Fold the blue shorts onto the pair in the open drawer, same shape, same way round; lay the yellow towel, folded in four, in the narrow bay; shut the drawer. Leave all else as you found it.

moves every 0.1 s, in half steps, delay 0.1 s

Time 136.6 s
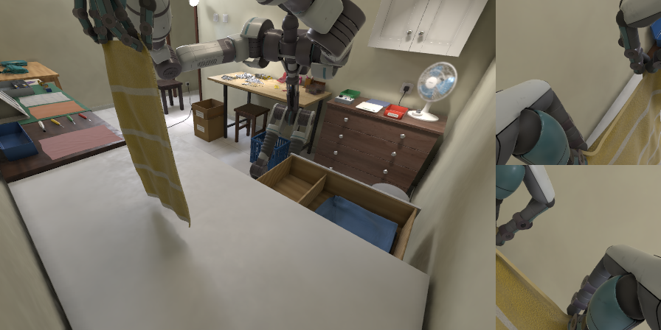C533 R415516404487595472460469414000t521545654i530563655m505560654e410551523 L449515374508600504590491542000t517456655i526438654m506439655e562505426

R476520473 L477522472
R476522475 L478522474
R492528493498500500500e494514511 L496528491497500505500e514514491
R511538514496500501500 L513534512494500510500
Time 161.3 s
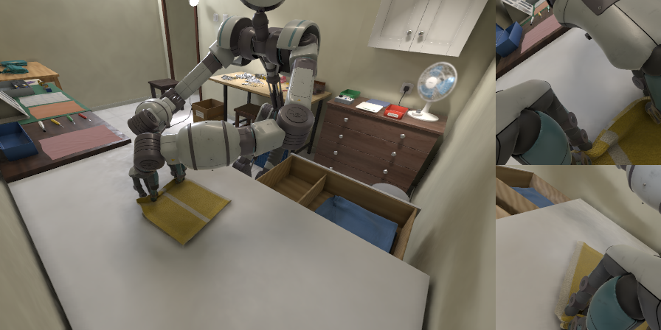C533 R440642429512599492581486443000t520543653i534560654m505563654e400607556 L421644403506600496581493442000t523460653i534440654m506442653e543575417

R504496499505500505500 L503490495
R505488497506500507500 L505482495503500503500
R507480496506500509500t504527490m501490495 L505476495503500505500
R509476496506500507500 L508474492503500505500
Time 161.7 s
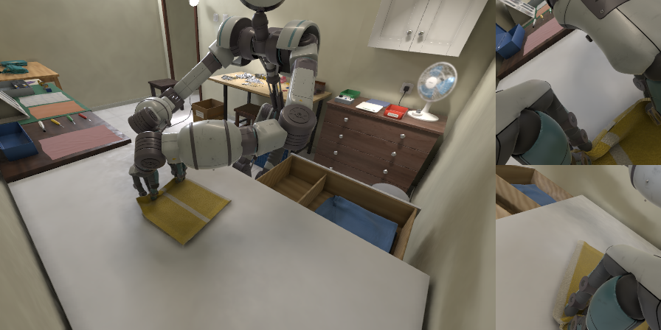C533 R440640429508600495581491442000t520543653i534561654m505563655e399606554 L422641403504600497582495442000t522460653i533440654m506442653e545575416

R511474494503500505500 L510474492503502503500
R513476493503500505500 L510476492503502503500
R513478493505500505500 L510476492
R512476491505500505500 L512476489502500502500
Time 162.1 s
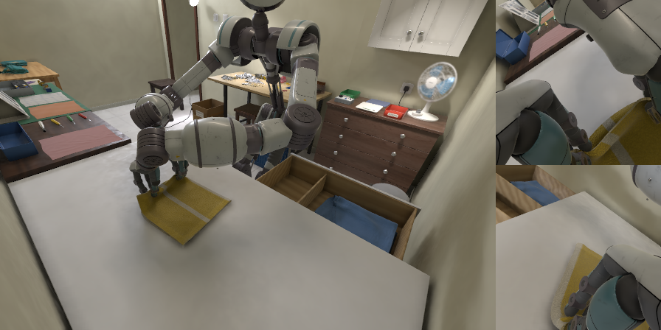C533 R442635428503600498581496442000t520543653i534560654m505562654e399602550 L424636401501600499581498442000t522460653i533440654m506442653e548574415

R512476491503500505500 L512474489502500502500
R509484496 L508482492500500502500
R504494499500500502500 L503492497500500502500e505492497
hold
